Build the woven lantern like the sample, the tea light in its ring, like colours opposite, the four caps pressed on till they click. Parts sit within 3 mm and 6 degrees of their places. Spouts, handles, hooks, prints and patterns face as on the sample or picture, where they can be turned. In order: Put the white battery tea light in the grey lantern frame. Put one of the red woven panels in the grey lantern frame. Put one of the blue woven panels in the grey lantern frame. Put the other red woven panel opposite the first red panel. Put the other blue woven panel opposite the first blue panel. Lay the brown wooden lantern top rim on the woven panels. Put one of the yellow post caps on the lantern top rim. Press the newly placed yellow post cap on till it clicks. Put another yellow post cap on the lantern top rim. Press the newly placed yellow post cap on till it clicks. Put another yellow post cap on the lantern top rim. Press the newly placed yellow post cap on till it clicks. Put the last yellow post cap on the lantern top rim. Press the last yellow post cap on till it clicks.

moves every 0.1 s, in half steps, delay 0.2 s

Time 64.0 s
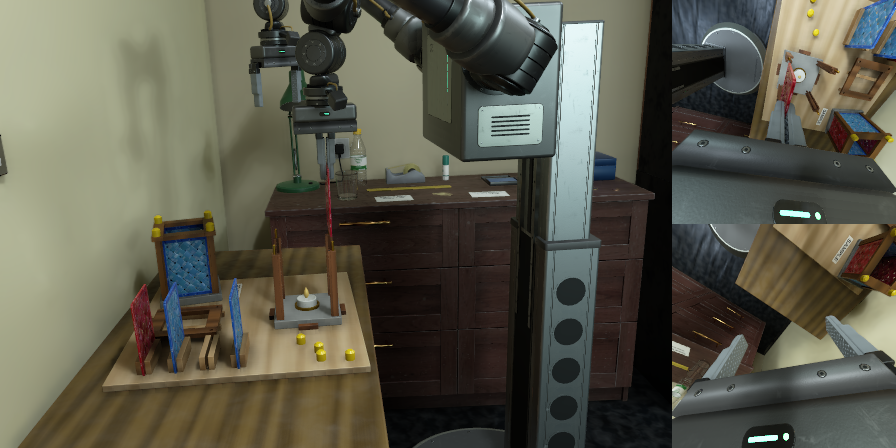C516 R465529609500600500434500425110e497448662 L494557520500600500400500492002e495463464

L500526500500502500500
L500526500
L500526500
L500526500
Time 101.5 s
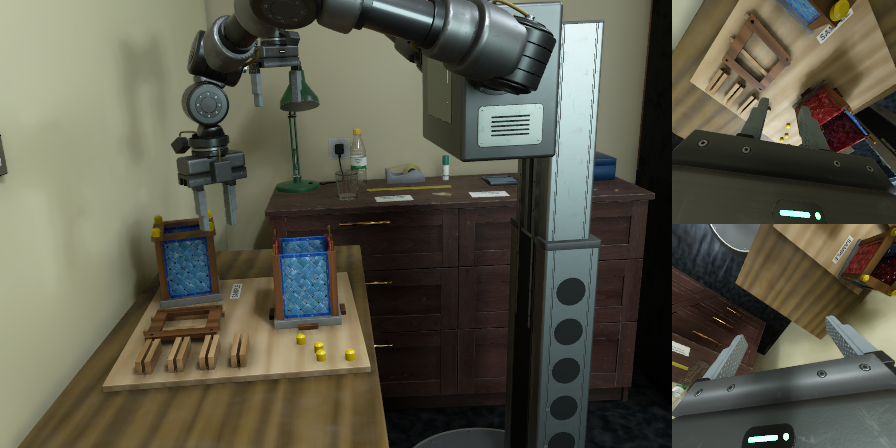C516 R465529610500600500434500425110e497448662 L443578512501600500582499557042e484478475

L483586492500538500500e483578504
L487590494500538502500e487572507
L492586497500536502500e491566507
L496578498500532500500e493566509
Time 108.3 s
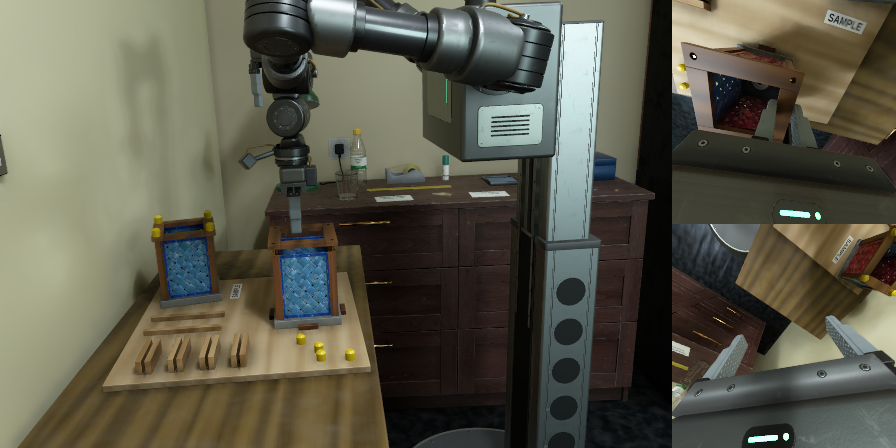C516 R465529609500600500434500425110e497448662 L477585532500600500492500600021e481488477

L500508500
hold
hold
L500502500500500500511
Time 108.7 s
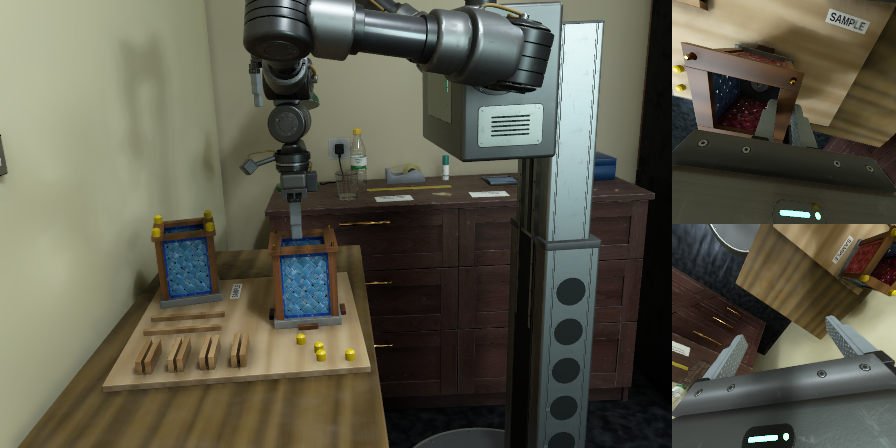C516 R465529609500600500434500425110e497448662 L477587532500600500492500600021e480490478

hold
hold
hold
hold
hold
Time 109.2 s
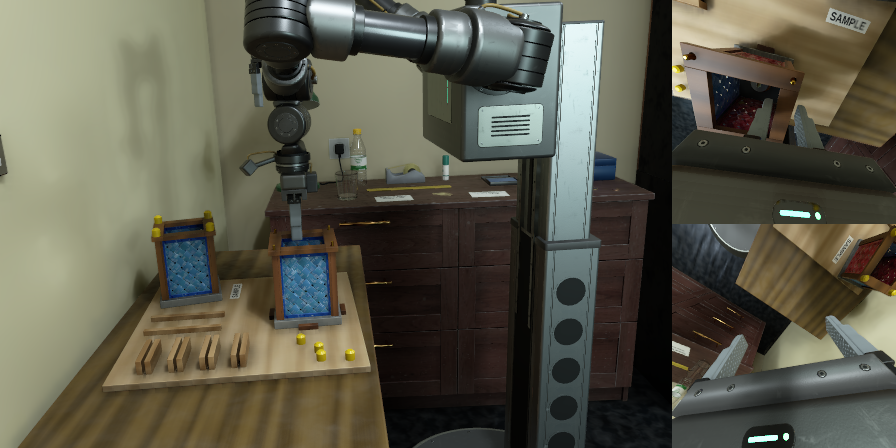C516 R465529609500600500434500425110e497448662 L477587532500600500492500600032e480490478

L500492498
L500480498
L503468494
L508458485
L514458463
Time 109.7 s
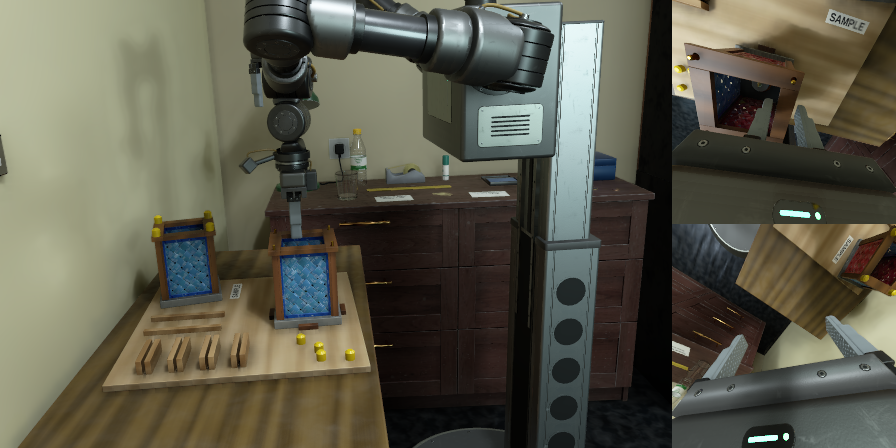C516 R465529609500600500434500425110e497448662 L477586532500600500492500600032e481489478

L526470435
L534486413
L538498400e543492406
L538508398
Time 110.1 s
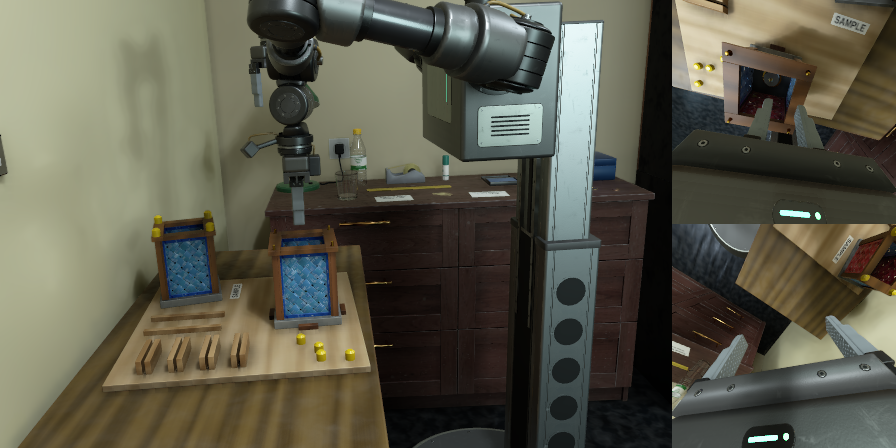C516 R465530610500600500434500425110e497448662 L480578524499600500492500600032e485483469

L540512400
L540520402
L538530402
L537542406
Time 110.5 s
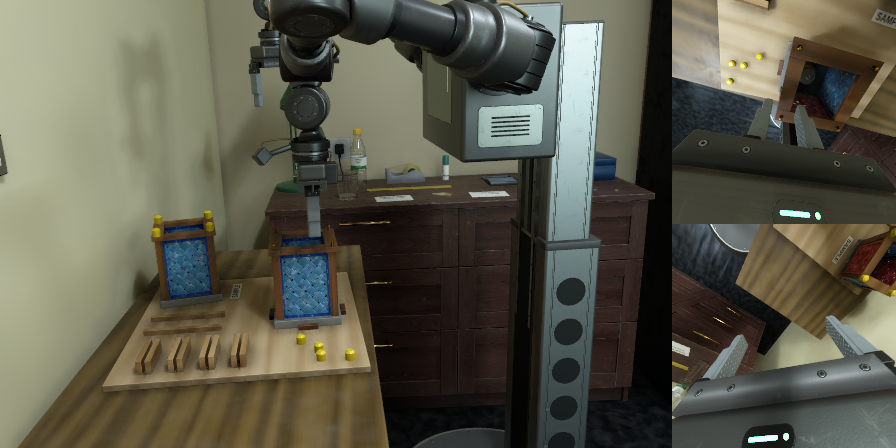C516 R465529609500600500434500425110e497448662 L489579501499600500492500600032e498485444

L534554413e561546427
L529568425e553554442
L523582438e544558453
L518588454
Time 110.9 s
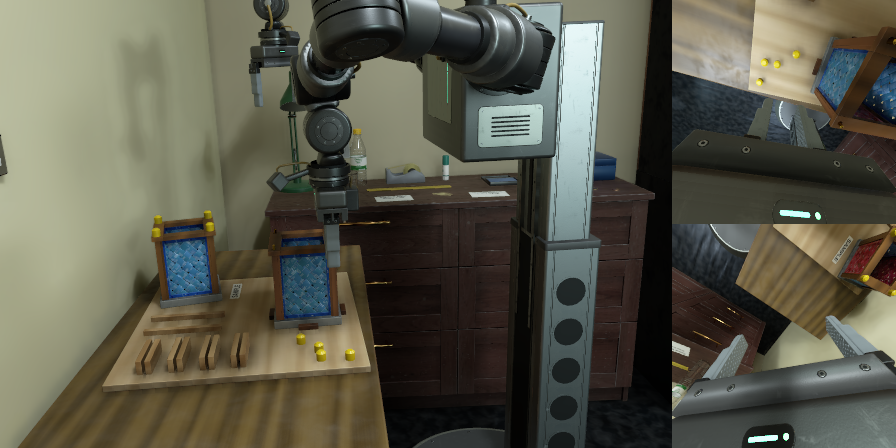C516 R465529609500600500434500425110e497448662 L496587484500600500492500600032e508492431

L511584471
L506574485500500500500
L503558494
L500540498
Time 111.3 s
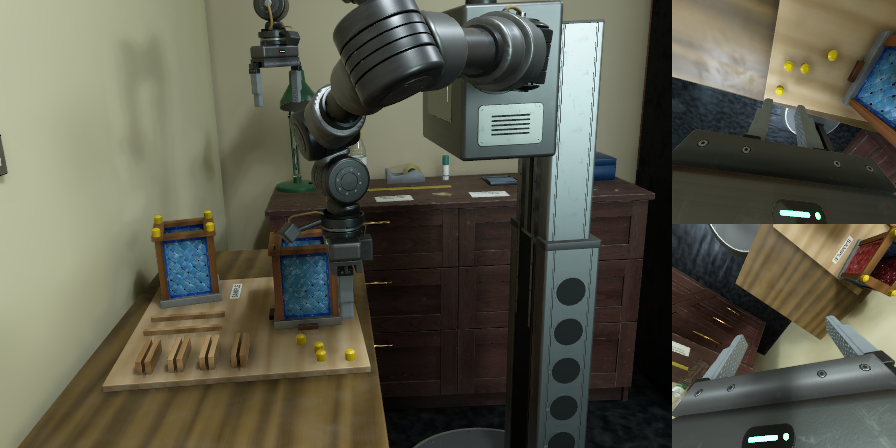C516 R465529609500600500434500425110e497447662 L500605474500600500492500600032e515505423

L500522500
L500508502
L500502502
hold
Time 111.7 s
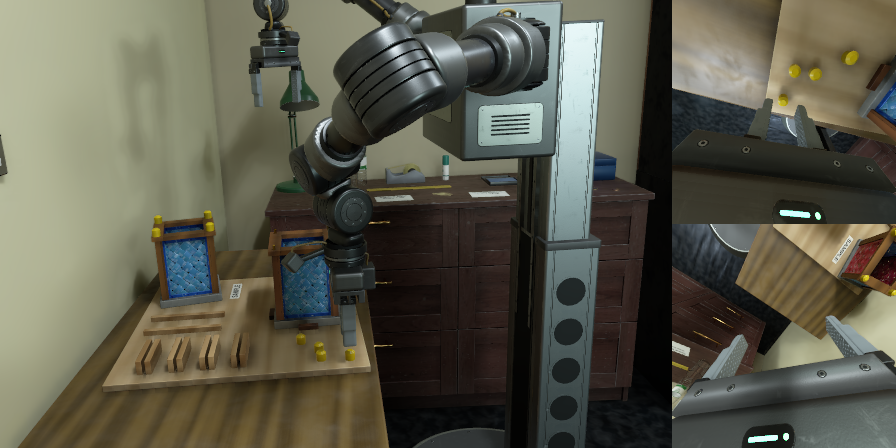C516 R465529609500600500434500425110e497447662 L500614473500600500492500600032e515512424

hold
L500506500
L502516498
L502526498
L502532498
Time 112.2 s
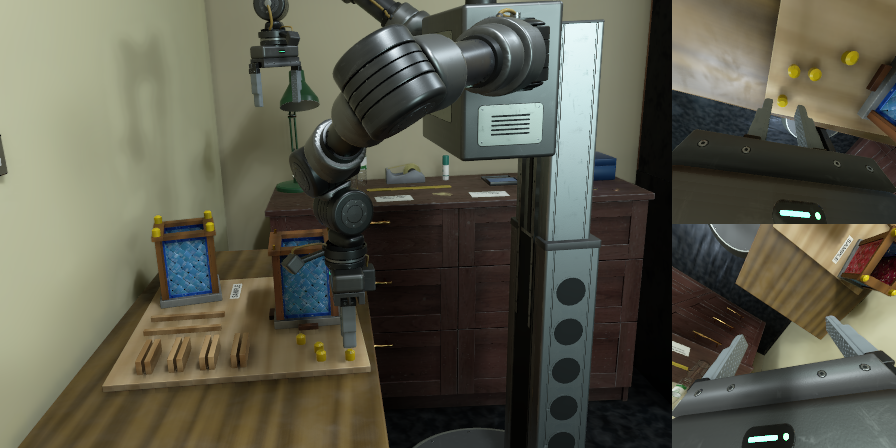C516 R465529609500600500434500425110e497447662 L500615473500600500492500600032e515512424

L500526500
L500518500
hold
hold
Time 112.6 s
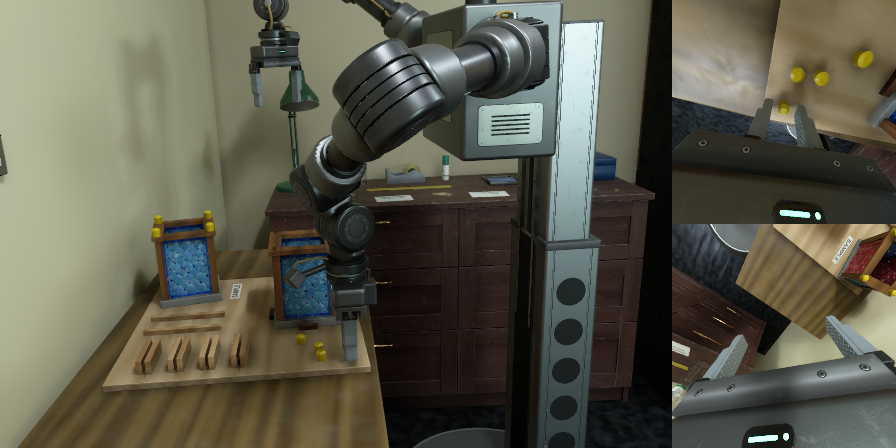C516 R465529609500600500434500425110e497447662 L500621472500600500492500600032e515516424

hold
L502500500500500500478
hold
L500500500
hold
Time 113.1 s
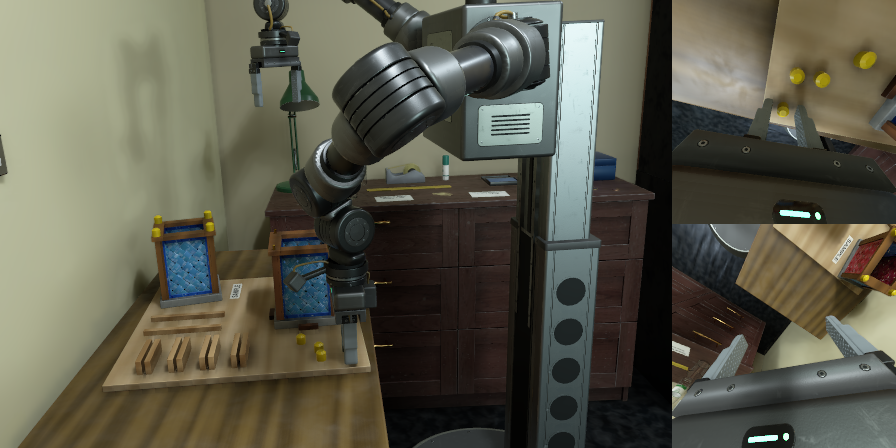C516 R465529609500600500434500425110e497447662 L500622473500600500492500600032e515517424

hold
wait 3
L500488500
L500472500
L500444502
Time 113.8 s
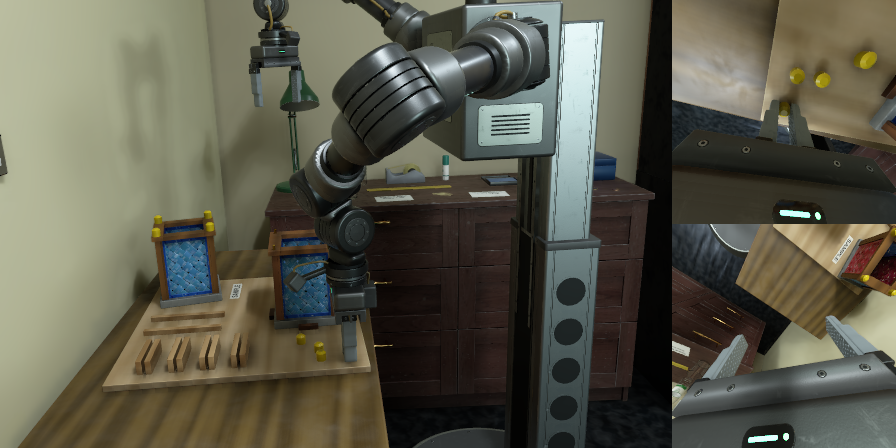C516 R465529609500600500434500425110e497447662 L500622473500600500492500600015e515517424

L501420506
L500404516
L497398526
L495398540
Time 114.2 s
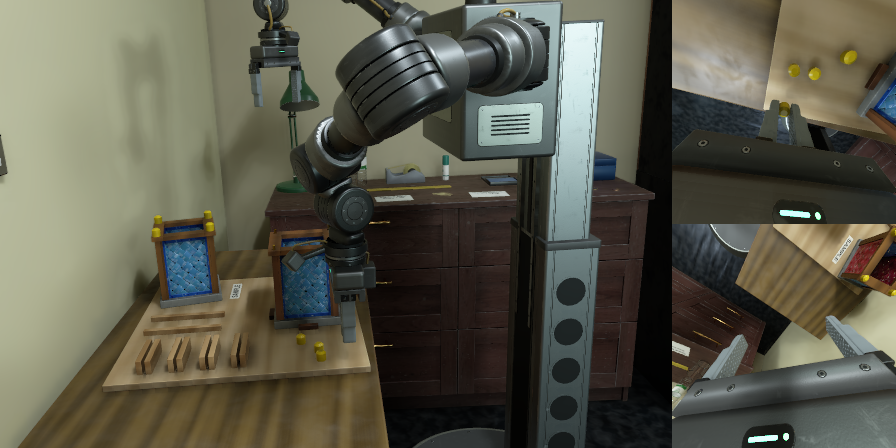C516 R465529609500600500434500425110e497447662 L500611473499600500492500600015e516510423

L494404552e463426536
L492414568e449426554
L491424579e441430570
L489440591e436440583
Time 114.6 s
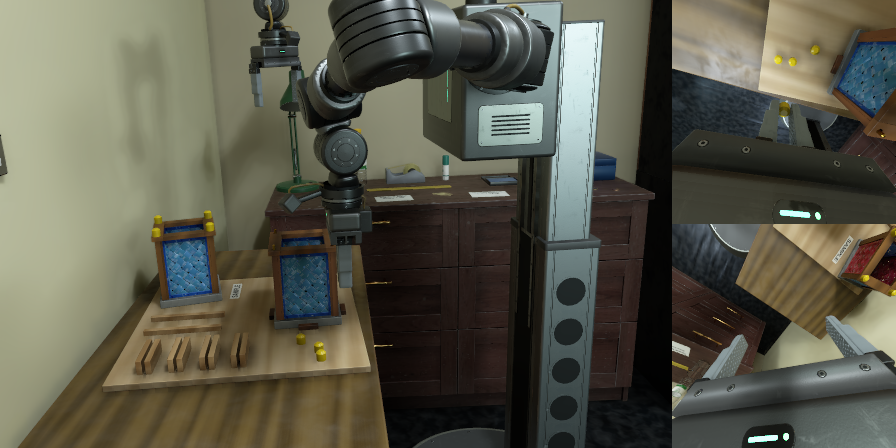C516 R465530609500600500434500425110e497448662 L499588482499600500492500600015e509492430

L486454599e434450595
L485466605e435462603
L485476607e441472608
L489488609e445482610
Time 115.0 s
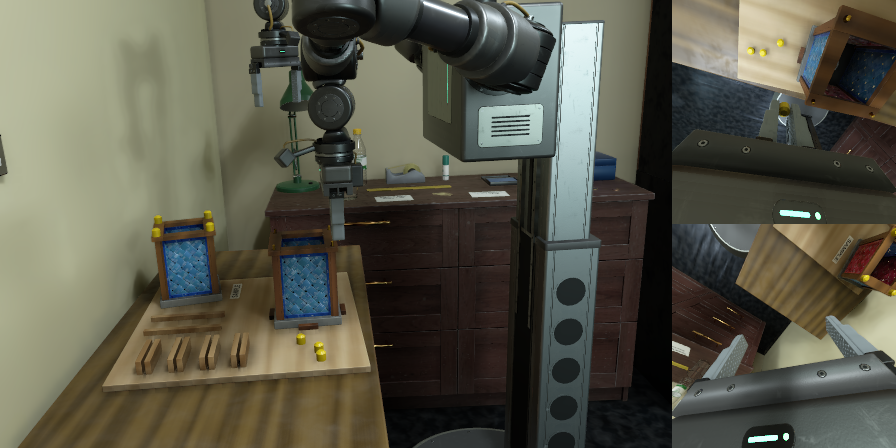C516 R465529609500600500434500425110e497448662 L497577499500600500492500600015e498483444

L487496605e453492605
L489502593e465500594
L491510577e472506579
L494518550
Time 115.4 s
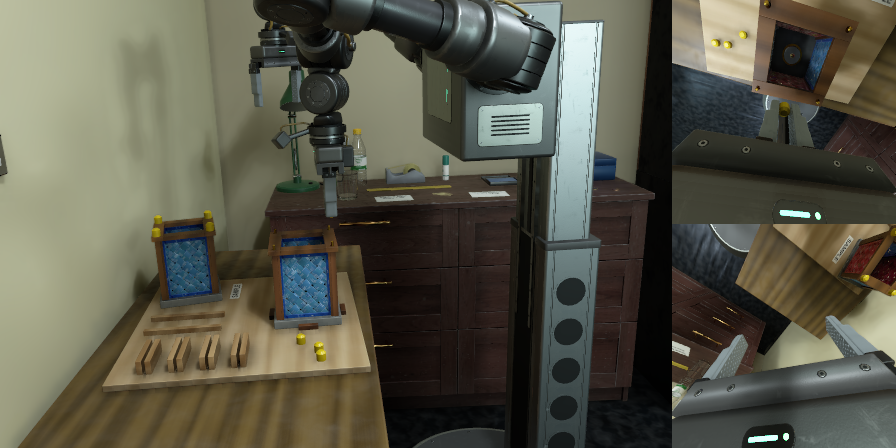C516 R465529610500600500434500425110e497447662 L494574521500600500492500600015e487479467

L497524526
L499522508
L500514500
L500506500
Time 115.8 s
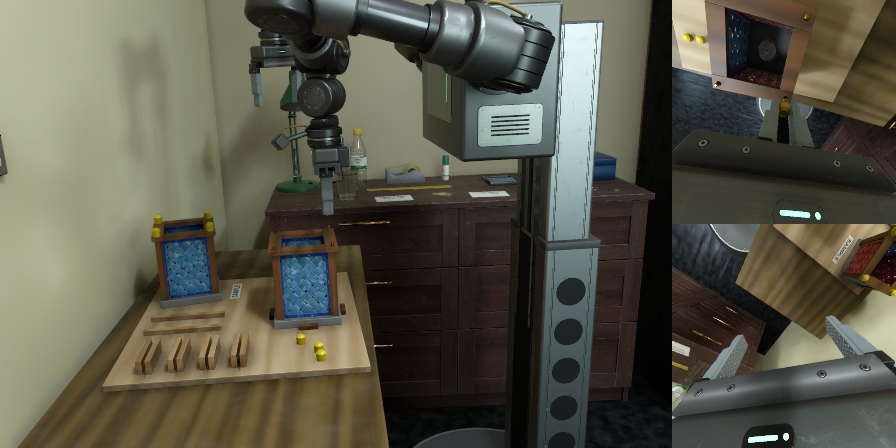C516 R465529610500600500434500425110e497448662 L493577533500600500492500600015e482481479

L500502500
hold
hold
L500508498
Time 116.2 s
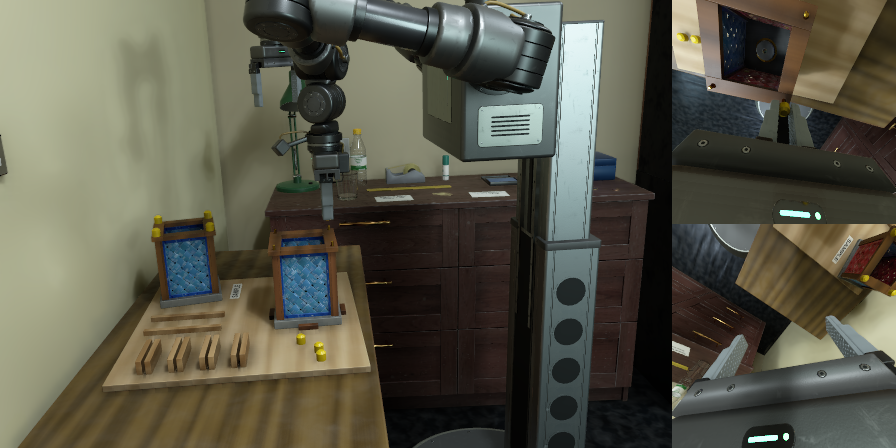C516 R465529609500600500434500425110e497448662 L493579533500600500492500600015e482483480

L502516498
L502520500
L500518500
L500516500
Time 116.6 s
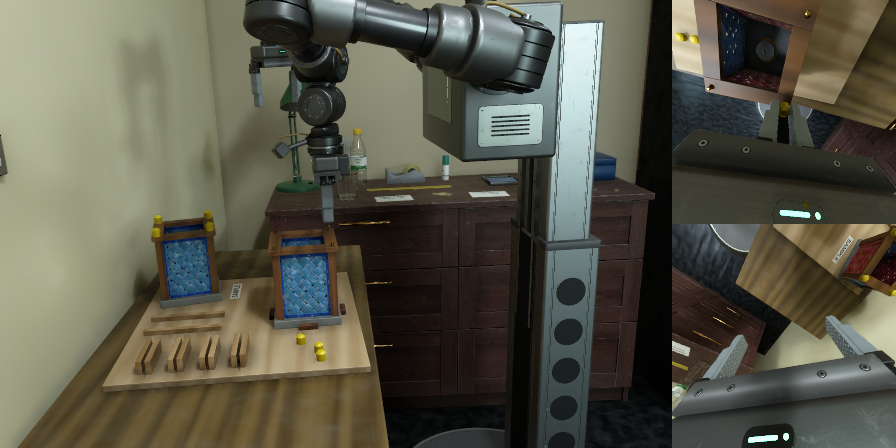C516 R465529609500600500434500425110e497448662 L493581533500600500492500600015e481485480

L500516500
hold
hold
hold
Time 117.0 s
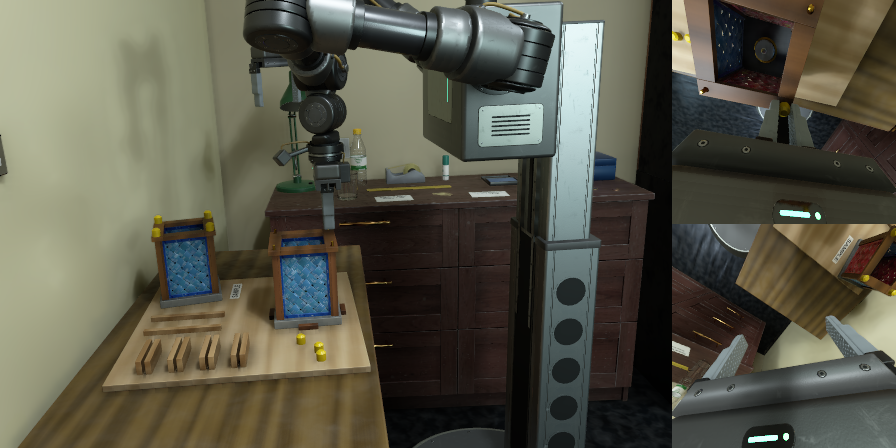C516 R465529610500600500434500425110e497448662 L493584533500600500492500600015e480488480

L500502500500500500510
L500502500500500500509
hold
hold
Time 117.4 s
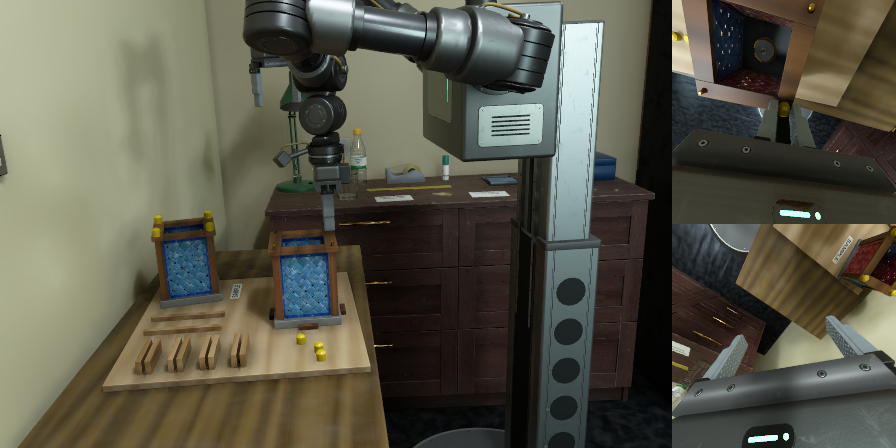C516 R465529609500600500434500425110e497448662 L493584533500600500492500600024e480488480

L500496500
L500488500
L500480500
L500478500
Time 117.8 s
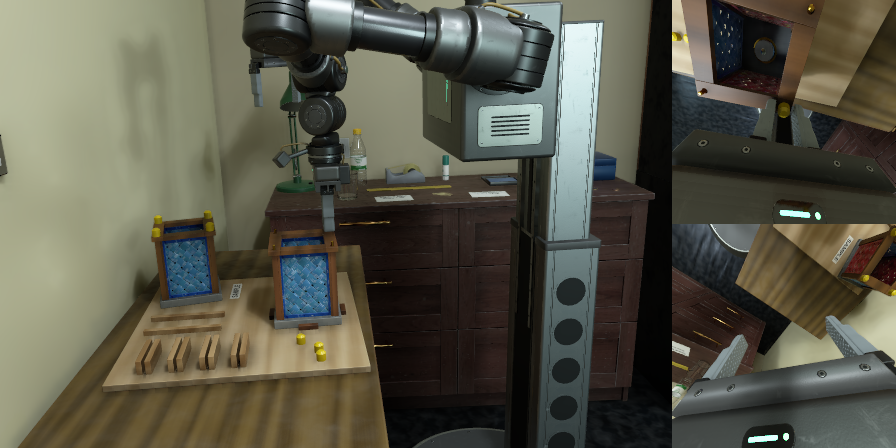C516 R465529609500600500434500425110e497448662 L493584533500600500492500600024e480487480

L500482500
L500490500
hold
hold
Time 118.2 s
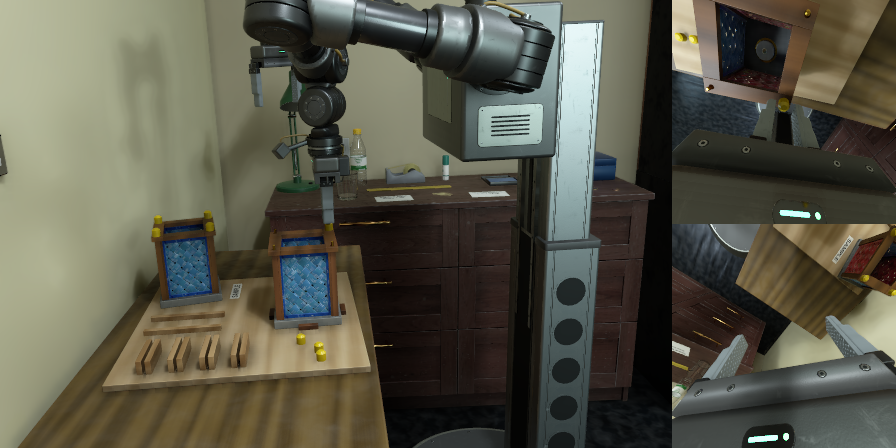C516 R465529609500600500434500425110e497448662 L493580533500600500492500600024e481485480

L500500500500500500476
hold
hold
hold
hold
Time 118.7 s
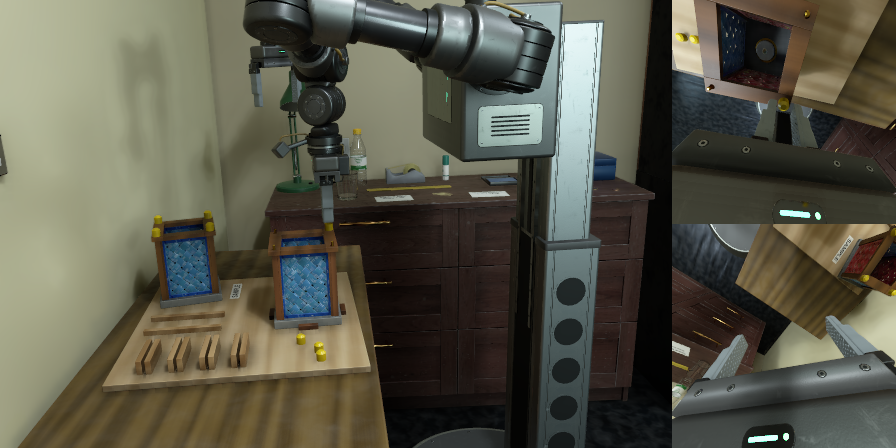C516 R465529609500600500434500425110e497448662 L493580533500600500492500600014e481484480

hold
hold
L502504500
L502510500
L500516500
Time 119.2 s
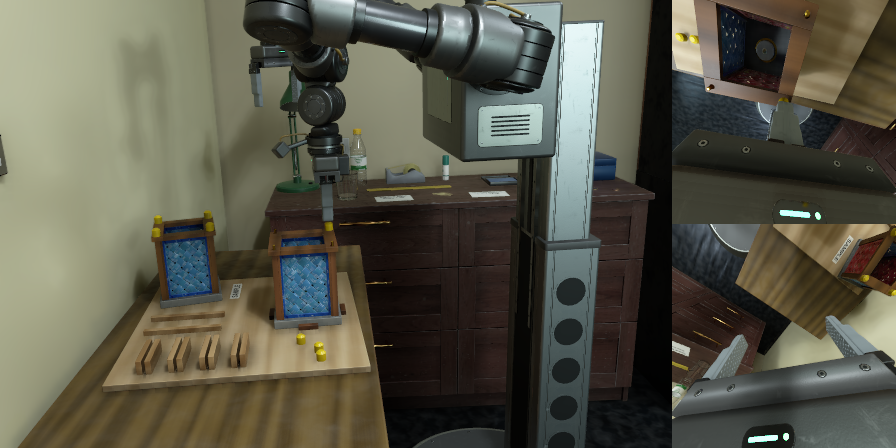C516 R465529609500600500434500425110e497448662 L493580533500600500492500600000e481485480

L500518500
L500524500
L500528500
hold
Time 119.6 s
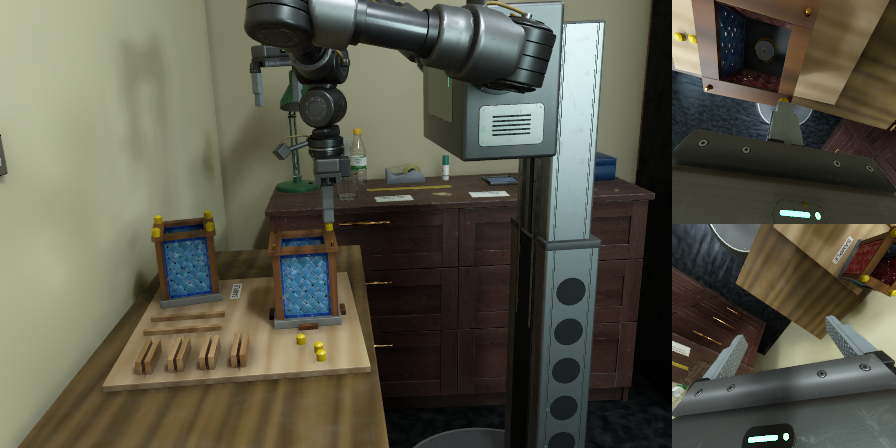C516 R466529609500600500434500425110e497447662 L493581533499600500492500600000e481485480

hold
L498516500
L498500498500502498532
L499472494500510500500
L500444486500520500500
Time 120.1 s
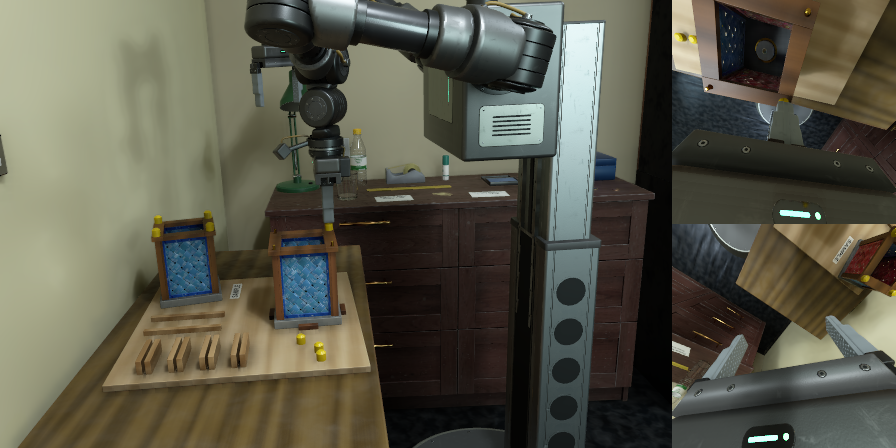C516 R466530610500600500434500425110e497448662 L493581533500600500493500600000e481485480

L500438464500530500500e528444451
L499452439500536500500e535456430
L494474417500538500500
L492492400500538500500
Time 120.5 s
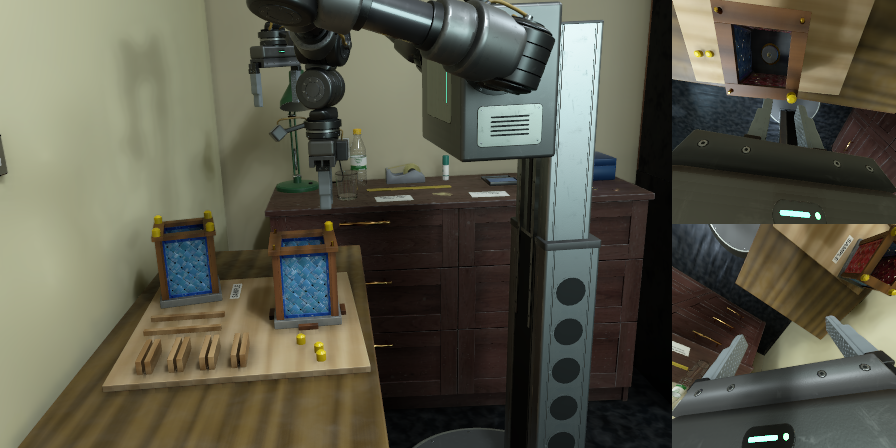C516 R465529610500600500434500425110e497448662 L493571528500600500509500600032e484478475

L490506396500538500500
L494512401500540500500
L495518409498540500500
L496526415498540500500e547526425
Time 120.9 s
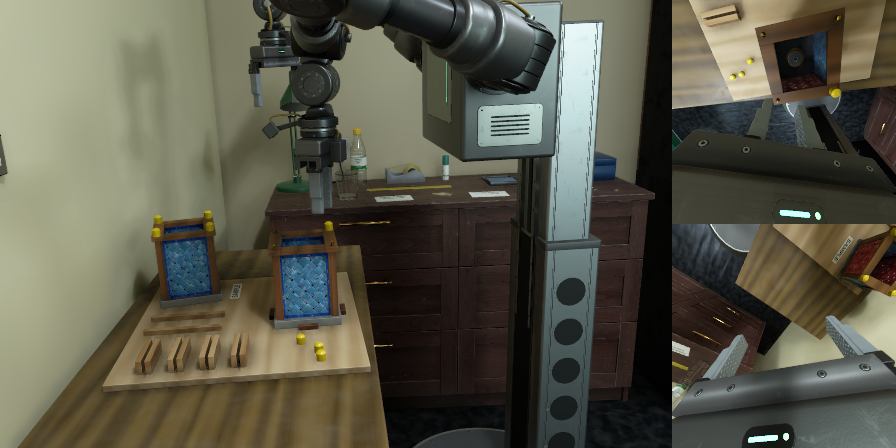C516 R465529609500600500434500425110e497448662 L491570508499600501536500593032e494477454

L495534423500538500500e544532439
L494540429500538500500e541534442
L494548435500540500500
L495554443498540500500
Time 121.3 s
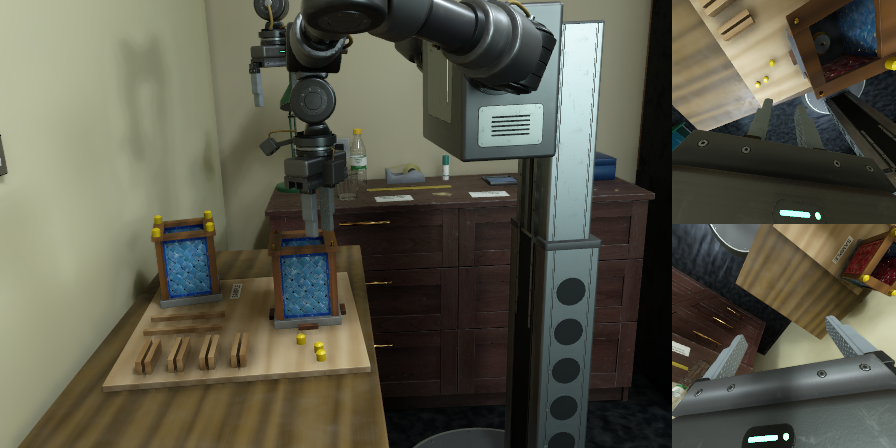C516 R465529610500600500434500425110e497448662 L490576491500600500561500580032e504483438

L496560451498538500500
L497568457500538500500
L498576466500538502500
L499582474500538502500
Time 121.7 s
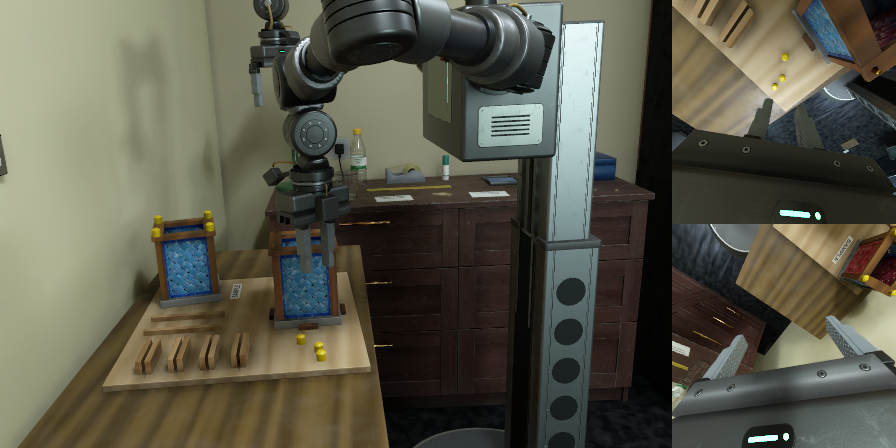C516 R465529609500600500434500425110e497448662 L489589478500600500582500557032e511495428

L500582482500536500500
L499578488500532500500e494544501
L499566494500526502500e494534503
L498548500500518502500
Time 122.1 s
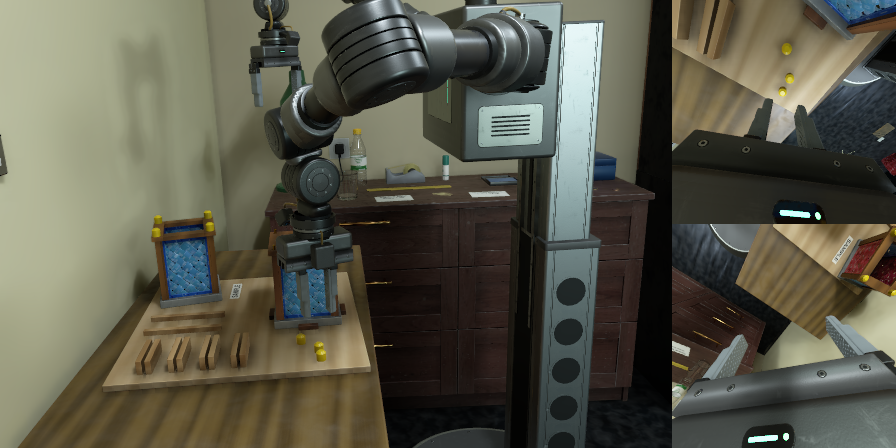C516 R465529609500600500434500425110e497447662 L489607473501600500594500534032e511506427

L500530500500510500500
L500516500
hold
hold
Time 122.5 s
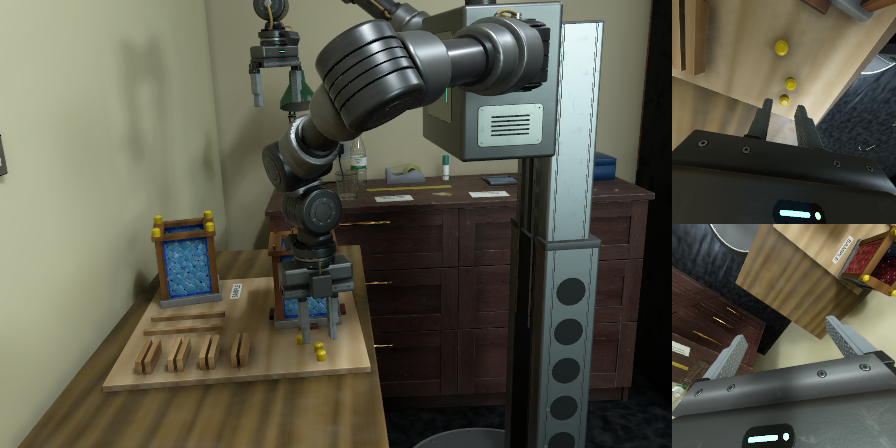C516 R465529609500600500434500425110e497448662 L488614473500600500597500525032e510510428

hold
L502508500
L502516500
L502526498
L498530498
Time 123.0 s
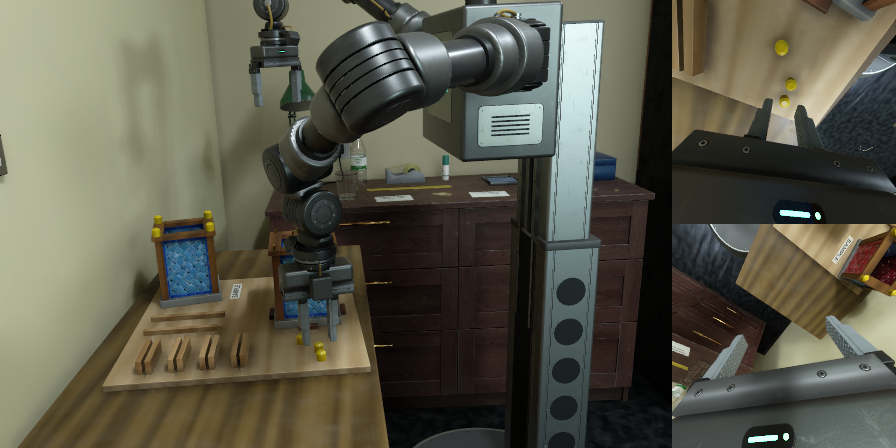C516 R465529609500600500434500425110e497448662 L489615473500600500597500525032e510512428

L500528498
L500518500
hold
hold
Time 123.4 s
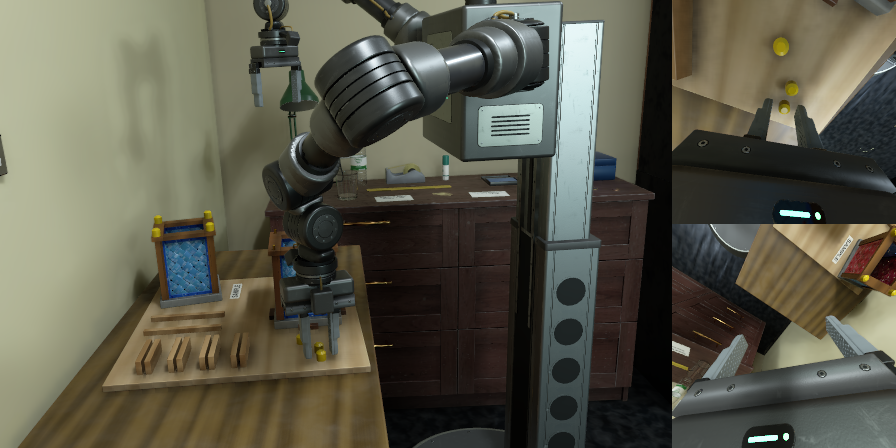C516 R465529609500600500434500425110e497448662 L489621473500600500597500525032e509515428

L500500500500500500478
hold
hold
hold
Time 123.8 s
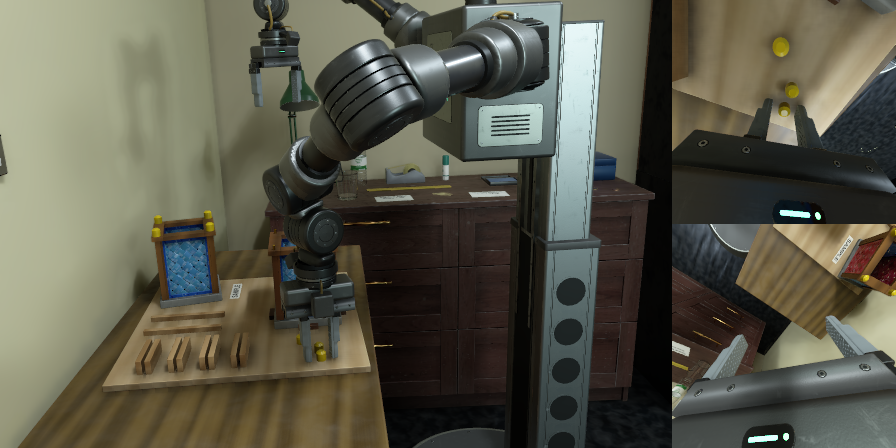C516 R465529609500600500434500425110e497448662 L488622473500600500597500525029e509515428

hold
hold
L502486500
L502470500
L500442502
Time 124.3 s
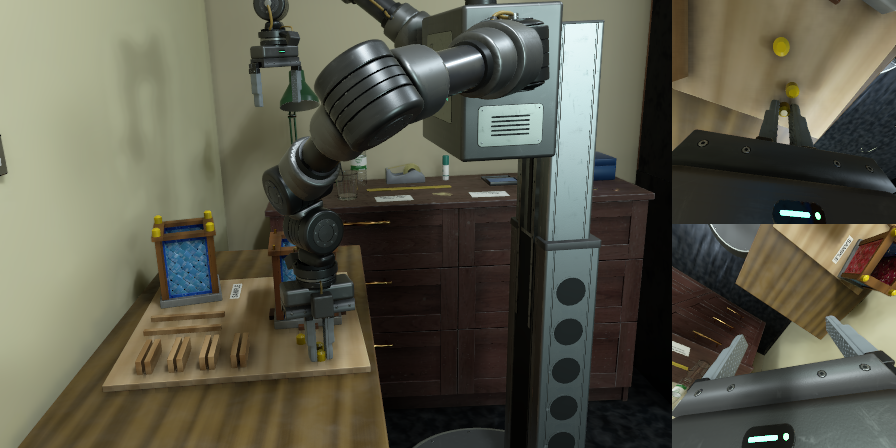C516 R465529609500600500434500425110e497448662 L489622473500600500597500525015e509515428

L500420504
Re500500500 L503402510e507434495
L504394519e502430500
L507392529e497428508
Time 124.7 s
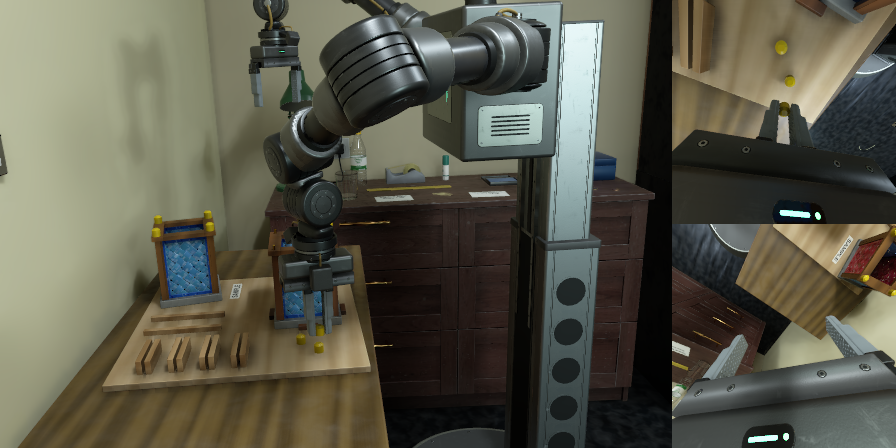C516 R465529609500600500434500425110e497448662 L489608473500600500597500525015e511509427

L507396541e487428521
L511408558e473432537
L513422576e459438554
L516444588e448450568
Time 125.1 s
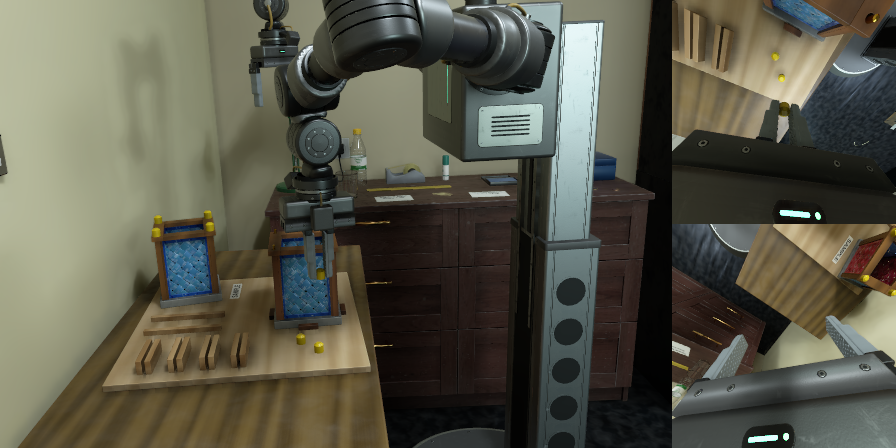C516 R465529609500600500434500425110e497448662 L490586480499600500597501525015e511494428

L517466595e440466578
L516484588e444476578
L514498572
L509510545
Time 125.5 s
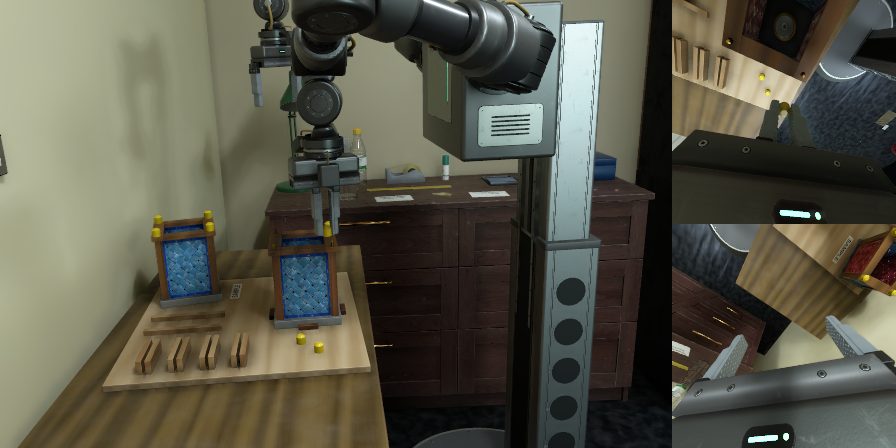C516 R465529610500600500434500425110e497447662 L493576499500600499597500525015e500483441

L505516525
L501516508
L500512502
L500508500
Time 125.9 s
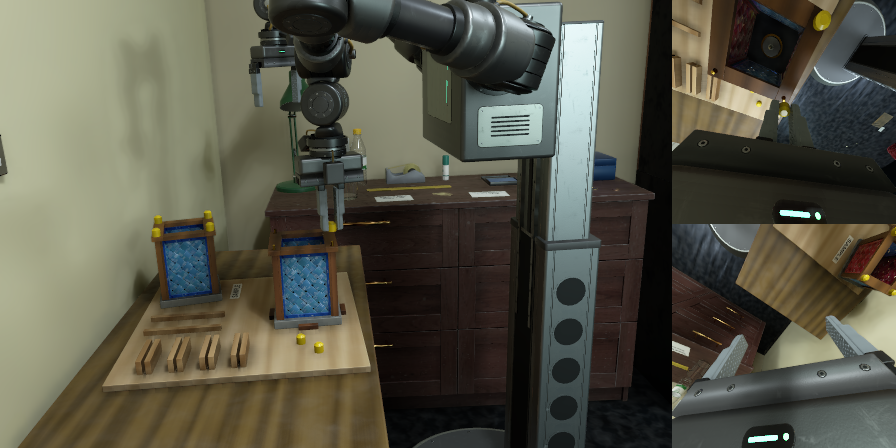C516 R465529610500600500434500425110e497448662 L495578507500600500597500525015e493483452

hold
hold
hold
L500506498
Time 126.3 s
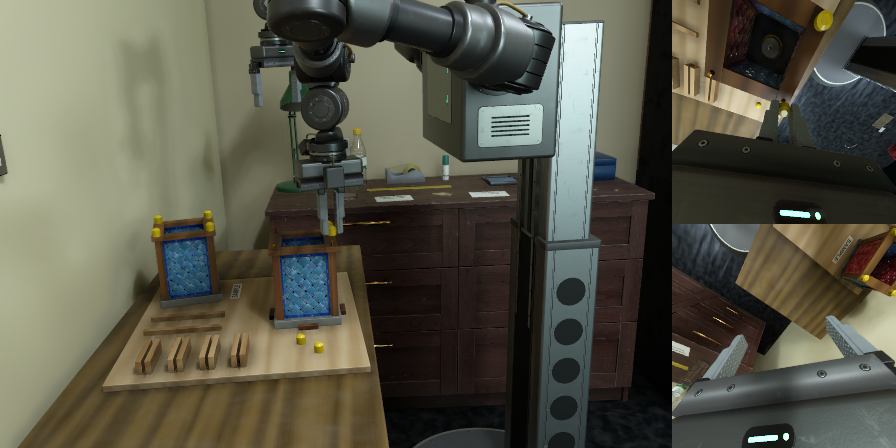C516 R465529609500600500434500425110e497448662 L495579507500600500597500525015e492484453

L500514498
L500518500
L500518502
L500516500
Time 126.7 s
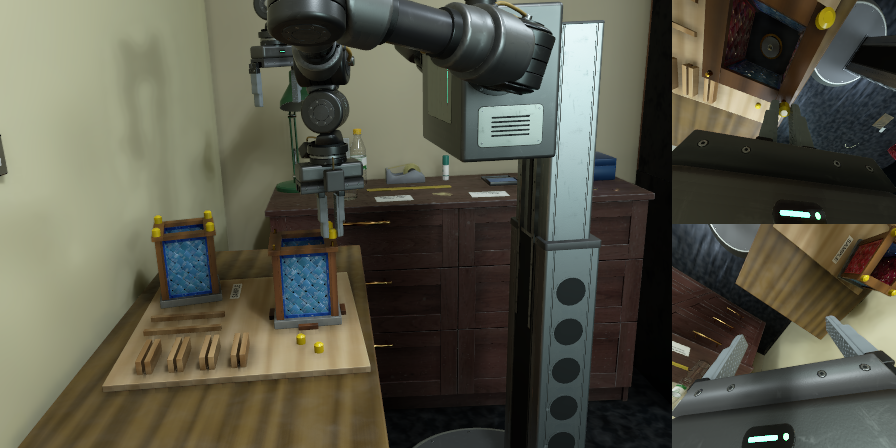C516 R465529609500600500434500425110e497448662 L495581507500600500597500525015e491486453

L500514500
L500510500
hold
hold
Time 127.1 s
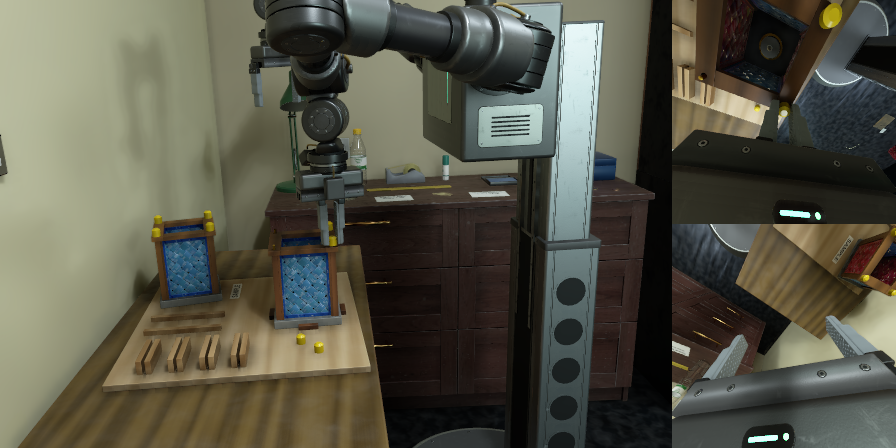C516 R465529609500600500434500425110e497448662 L495584507500600500597500525015e491489453

L500502500500502500510
L500502500500502500509
hold
hold
L502494500
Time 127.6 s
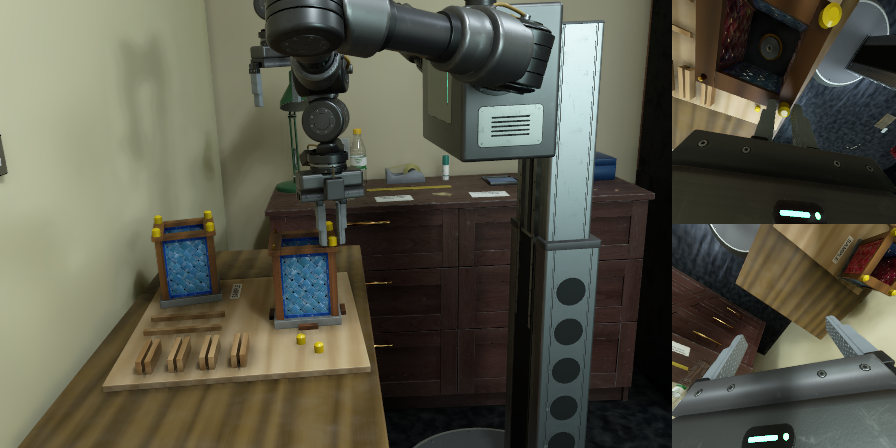C516 R465529609500600500434500425110e497448662 L495584507500600500597500524025e491489453

L502484500
L500480500
L500480500
L500486500
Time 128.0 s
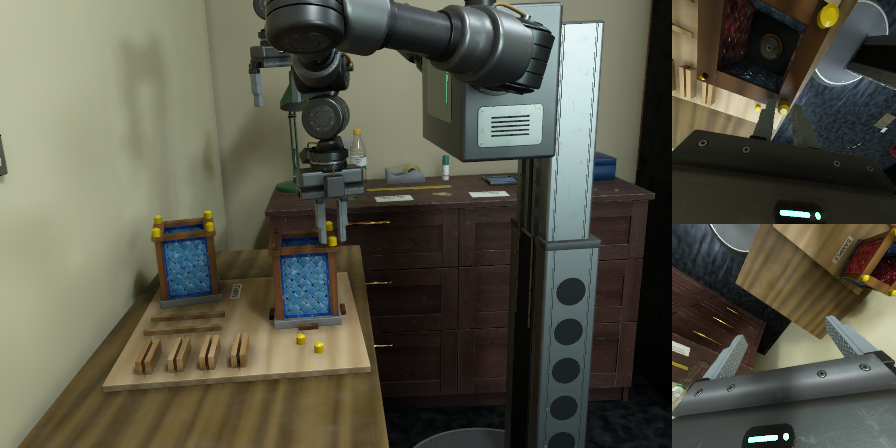C516 R465529609500600500434500425110e497448662 L495582507500600500597500524024e491488453

L500492500
hold
hold
L500500500500500500476
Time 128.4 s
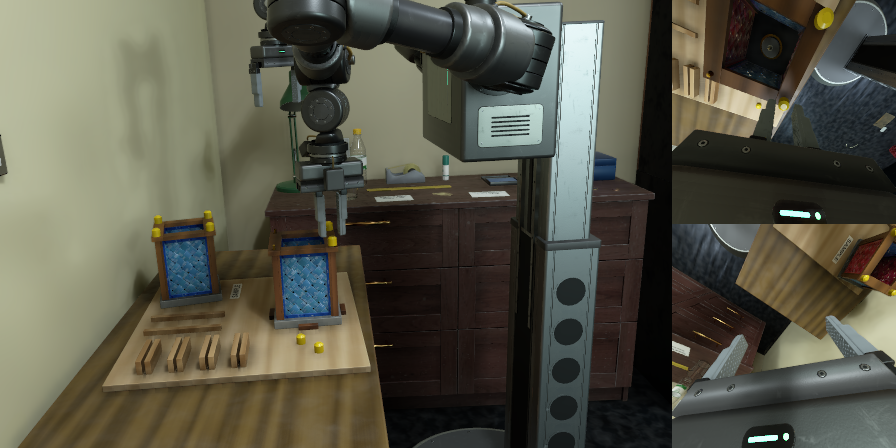C516 R465529609500600500434500425110e497448662 L495580507500600500597500524024e492485452

hold
hold
hold
hold
hold
